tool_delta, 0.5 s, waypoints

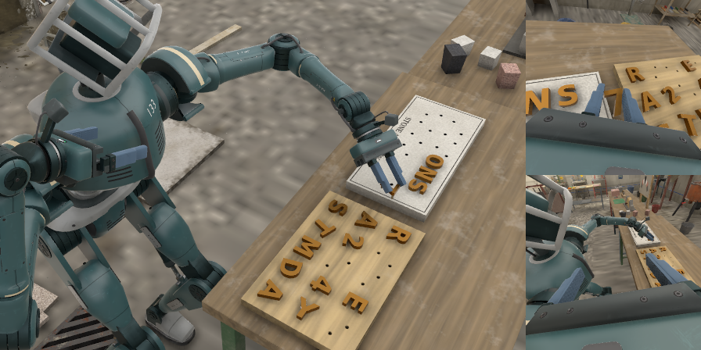R -247 646 756, 57 38 73, 82 -13 -56, 110. L 314 963 982, 43 56 -71, -85 0 -52, 32. Base. Camera 1020, 0 69 72, 100 -1 0

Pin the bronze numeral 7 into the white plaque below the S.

R500500500 L458453463500500499468
